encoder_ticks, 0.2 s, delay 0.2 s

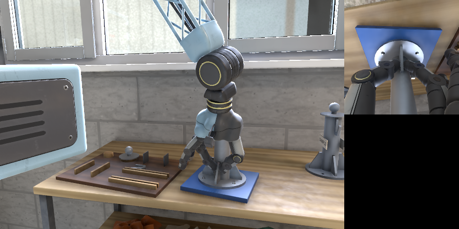R joints -27 54 -39 123 -75 -38 -14, 665 -7 71, 30 15 -94, -18 98 10, 3, tips 0 -14 175, 30 95 177, 0 12 178, -30 94 177. Torso joints 541. Camera 28 -321 340, 79 58 -18, 59 -81 -2
1735,2659,1608,3443,1195,1615,1889,3,0,-14,175,30,95,177,0,12,178,-30,94,177,541

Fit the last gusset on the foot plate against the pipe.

1735,2659,1608,3443,1196,1615,1888,30,0,-30,176,30,114,166,0,27,178,-30,113,166,541
